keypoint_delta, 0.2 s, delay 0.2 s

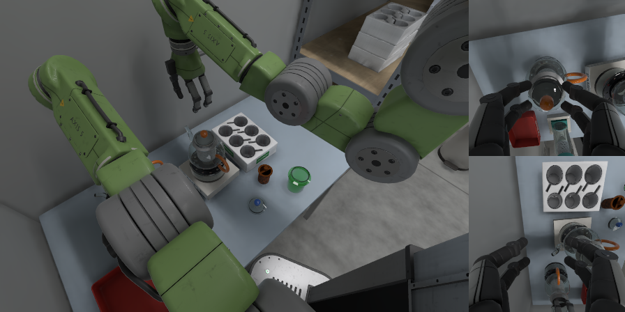R -115 440 520, 0 100 0, 65 0 -76, 59, tips 19 -38 146, 18 37 146, -18 37 146, -18 -38 146. L -285 499 325, 0 100 0, 86 0 50, 47, tips 19 31 147, 18 -32 146, -18 -32 146, -18 32 146. Base. Camera 675, 1 81 58, 100 -1 0

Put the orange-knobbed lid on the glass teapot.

R500500500497500503503500496t500500500i500500500m500500500r500500500 L500518500487499493513499508t500494499i500507499m500507499r500493498 B500500500
